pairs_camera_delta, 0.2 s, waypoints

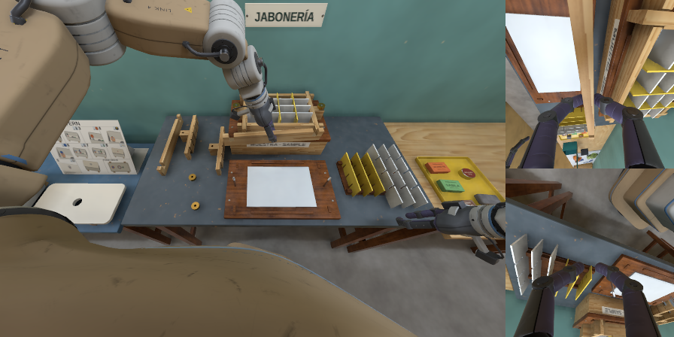R 431 138 471, -11 24 96, -94 29 -18, 16, tips 0 -16 146, 0 16 147. L 66 -114 545, 37 39 85, -9 -89 45, 9, tips 0 12 146, 0 -14 146. Base. Head 15 57. Camera 604, 0 -54 -84

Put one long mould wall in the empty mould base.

R: position x=+0 y=+0 z=+0 grip=-1 thumb thumb_x=+0 thumb_y=+0 thumb_z=+0 index index_x=+0 index_y=+0 index_z=+0 | L: position x=+27 y=+14 z=+21 rotation rx=+0.5 ry=+2.1 rz=+3.4 grip=-9 thumb thumb_x=+0 thumb_y=-20 thumb_z=-10 index index_x=+0 index_y=+30 index_z=-16
